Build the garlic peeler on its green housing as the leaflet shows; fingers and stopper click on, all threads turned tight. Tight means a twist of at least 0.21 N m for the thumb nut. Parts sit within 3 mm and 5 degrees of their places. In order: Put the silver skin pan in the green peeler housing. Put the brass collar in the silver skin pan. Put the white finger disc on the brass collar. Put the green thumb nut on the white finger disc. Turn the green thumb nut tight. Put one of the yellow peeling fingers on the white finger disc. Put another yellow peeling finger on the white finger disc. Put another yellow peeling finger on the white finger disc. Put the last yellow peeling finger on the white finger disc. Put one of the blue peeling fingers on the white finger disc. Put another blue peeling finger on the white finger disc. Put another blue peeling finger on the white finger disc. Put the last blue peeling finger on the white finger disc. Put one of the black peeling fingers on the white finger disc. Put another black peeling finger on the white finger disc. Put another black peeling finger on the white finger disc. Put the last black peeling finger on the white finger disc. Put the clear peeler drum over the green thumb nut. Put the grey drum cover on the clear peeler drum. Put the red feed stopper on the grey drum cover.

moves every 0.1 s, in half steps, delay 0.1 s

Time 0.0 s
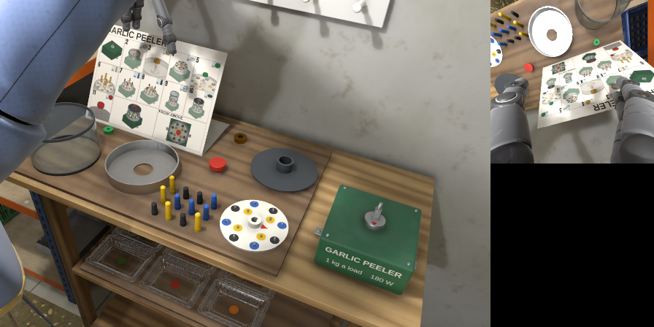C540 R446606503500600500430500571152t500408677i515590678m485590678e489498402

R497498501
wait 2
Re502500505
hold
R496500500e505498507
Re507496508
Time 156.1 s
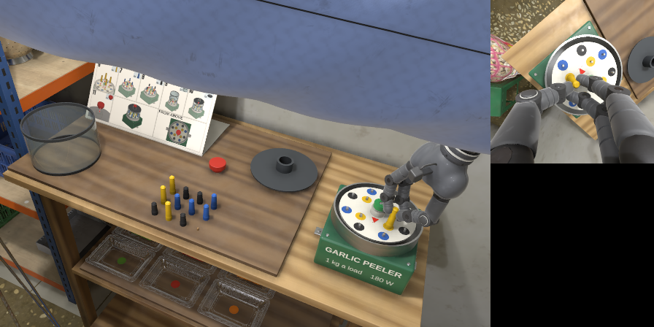C540 R592647396480597514460479589000t500492673i515516679m485498672e551524300

R498492504t500527484i500471487m500485492
Rt500510495i500490496m500495497
R498494504t500499500i500501500m500501500
Rt500498500i500502500m500502500
Rt500498500i500503500m500503500
R499492502t500497499i500503499m500504500
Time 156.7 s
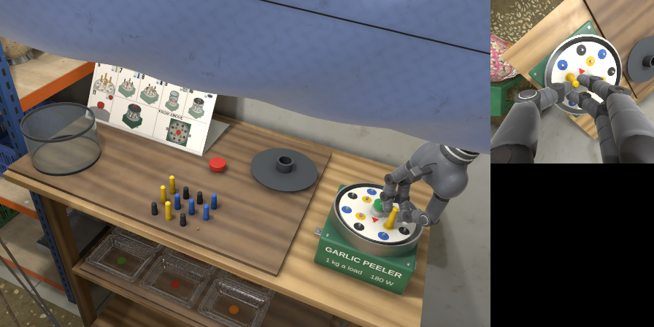C540 R592647396480597514460479589000t500489674i515518679m485500673e551524300

R497478501t500492501i500506499m500515503e502492505
R492460502500498500500t500491502i500504499m500517505e501480503
R473450508498488499500t500492502i500501499m500515504
R448452518498478499500i500499500m500510503
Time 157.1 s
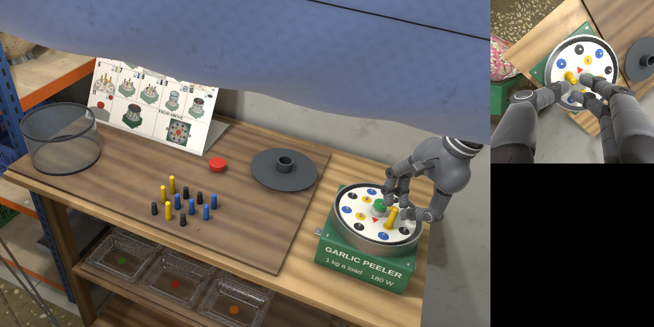C540 R591643397480597515459478589012t500482675i515523678m485511675e551521299

R421476528498474499500
R403500537498476499500t500499501
R393514539500476500500
R395516539500476500500e505510530
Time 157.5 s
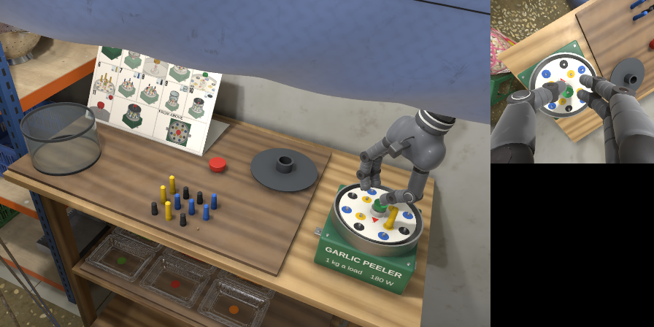C540 R576638402480597510444480581021t500478676i515522678m485520678e551519300

R395518539500476500500t500499500m500501500e505508534
R393518539500476500500e504512539
R393516539500476500500e503516540
R395516539500476500500e503516549
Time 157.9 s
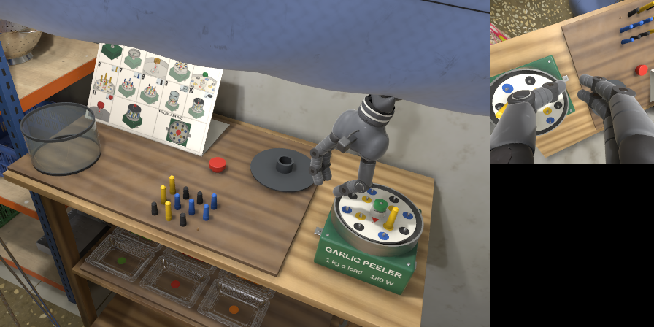C540 R554643411479598506430481569022t500477677i515522678m485521678e552521306

R393518539500476500500
R393516539500476500500
R393518539500476500500
R395518539500476500500e499518565
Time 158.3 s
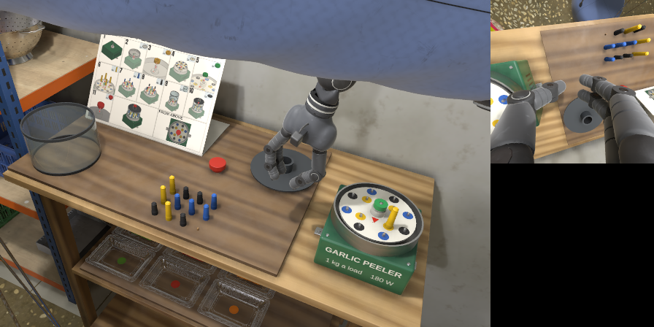C540 R531647419479598502419481555022t500477677i515522678m485521678e552524317

R395518539500474500500e497518569
R395516539500474500500e495520574
R396516538501476498500e492518575
R393518539501476498500
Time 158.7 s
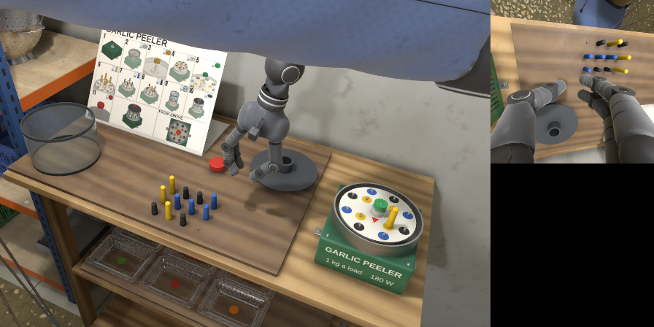C540 R509651428479598498410482539022t500477677i515522678m485521678e552528333

R393518539500476500500
R393518539500476500500
R396518538501478498500e476524587
R397520536500478500500e473522590
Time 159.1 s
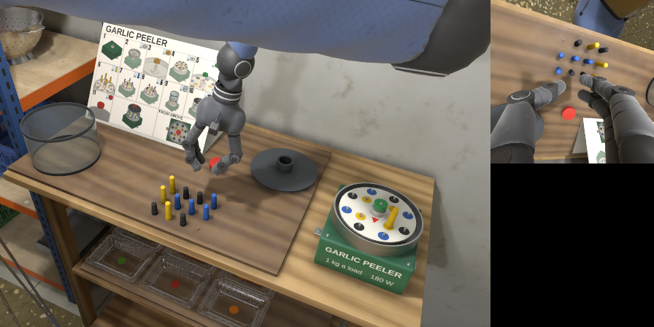C540 R487656436481598494404483522022t500477677i515522678m485521678e548533352

R411528532500478500500
R430536526503478499500
R458534514502484501500
R484526505500492500500
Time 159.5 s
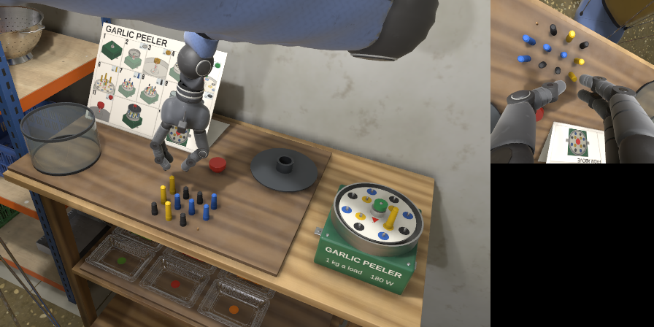C540 R468662444483598492402483505022t500477677i515522678m485521678e542539371

R496514500
hold
hold
hold
